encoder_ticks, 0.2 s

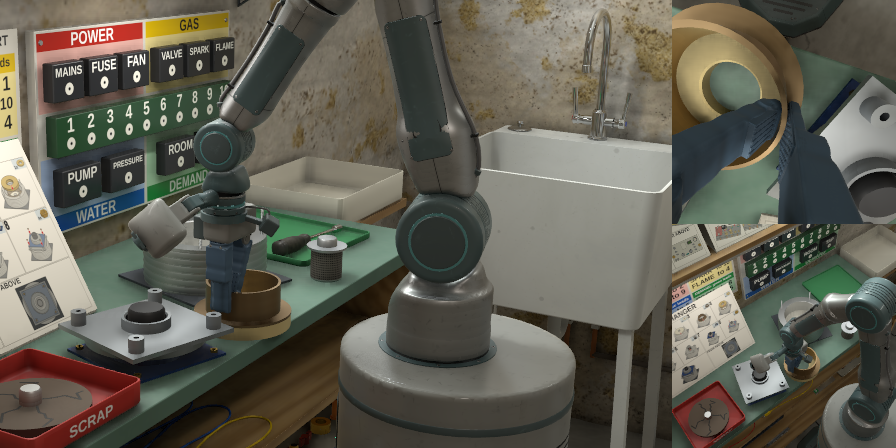R joints -7 8 139 0 32 13, 362 41 52, 0 0 -100, 10 100 0, 4. Torso joints 75. Base. Camera -357 1470 632, 34 -90 -27, -93 -36 4
1968,2144,3634,2048,2410,2194,4,75,0,0,2048

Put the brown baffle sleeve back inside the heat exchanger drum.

1968,2144,3634,2048,2410,2193,0,75,0,0,2048
